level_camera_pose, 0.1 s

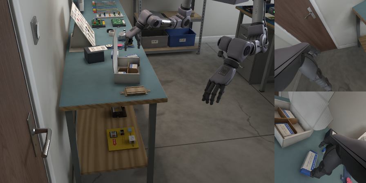R -33 687 1752, -1 100 -1, -94 -1 -35, 55, tips 15 -2 125, 25 94 126, 5 43 74, -11 40 66, -27 38 59. L 339 625 1038, 0 100 0, 77 0 63, 96, tips 15 12 123, 26 -105 124, 5 -106 125, -16 -106 122, -40 -102 103. Base. Camera 771, 0 51 86, 100 0 0
R492672688499600499406499465055t500500500i500500500m500500500r500500500l500500500 L585656509500600500577500563096t500500500i500500500m500500500r500500500l500500500 B500500500

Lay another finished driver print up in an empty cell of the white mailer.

R492676688499600500406499465055
